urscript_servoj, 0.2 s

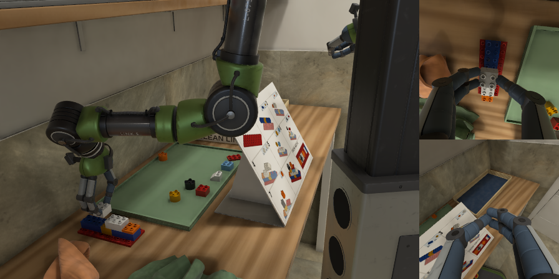R joints -2 -16 138 55 -80 67, 480 -87 371, 79 26 -56, 27 -96 -6, 0, tips 0 -4 145, 12 4 146, -12 5 146. L joints 82 2 89 34 -101 75, 184 587 78, -8 4 -100, 89 -45 -9, 25, tips 0 20 144, 12 -23 146, -12 -23 146. Torso joints 832. Base. Camera -579 347 544, 93 -4 -38, -6 -100 -4
servoj([-0.0313, -0.2818, 2.4090, 0.9558, -1.3921, 1.1779]) # right
rq_move(255) # right
set_thumb([0.000, -0.004, 0.145]) # right
set_index([0.012, 0.004, 0.146]) # right
set_middle([-0.012, 0.005, 0.146]) # right
servoj([1.4229, 0.0314, 1.5526, 0.5868, -1.7603, 1.3132]) # left
rq_move(204) # left
set_thumb([0.000, 0.020, 0.144]) # left
set_index([0.012, -0.023, 0.146]) # left
set_middle([-0.012, -0.023, 0.146]) # left
set_torso([0.832])
set_base([0.000, 0.000, 0.0000])

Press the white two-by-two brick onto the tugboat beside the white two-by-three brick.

set_thumb([0.000, -0.003, 0.144]) # right
set_middle([-0.012, 0.004, 0.146]) # right
servoj([1.4176, 0.0352, 1.5367, 0.5774, -1.7483, 1.3113]) # left
rq_move(234) # left
set_thumb([0.000, -0.004, 0.133]) # left
set_index([0.012, -0.003, 0.139]) # left
set_middle([-0.012, -0.003, 0.139]) # left
set_base([0.000, 0.000, -0.0002])
